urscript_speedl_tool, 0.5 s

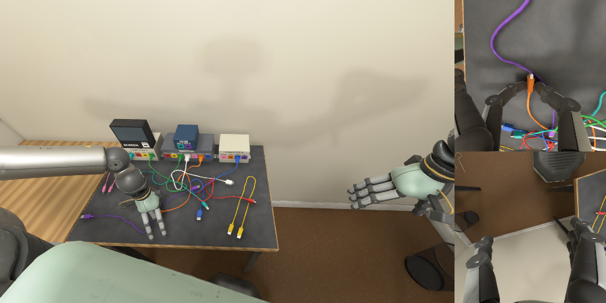R 414 425 196, 0 100 0, -97 0 26, 126, tips 0 -75 145, 23 74 147, 0 74 147, -23 74 147. L -278 681 283, 8 100 -2, -28 4 96, 11, tips 0 16 145, 23 -102 129, 0 -13 147, -23 -103 129. Base. Camera 700, 0 75 67, 100 0 0

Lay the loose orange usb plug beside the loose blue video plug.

speedl(in_tool([0.000, 0.000, 0.000, 0.00, 0.00, 0.00]), a=5) # right
rq_move(0) # right
set_thumb([0.000, 0.000, 0.000]) # right
set_index([0.000, 0.000, 0.000]) # right
set_middle([0.000, 0.000, 0.000]) # right
set_ring([0.000, 0.000, 0.000]) # right
speedl(in_tool([0.000, 0.000, 0.000, 0.00, 0.00, 0.00]), a=5) # left
rq_move(255) # left
set_thumb([0.000, -0.018, -0.009]) # left
set_index([0.000, 0.008, 0.007]) # left
set_middle([0.000, 0.032, -0.015]) # left
set_ring([0.000, 0.010, 0.009]) # left
set_base([0.000, 0.000, 0.000])
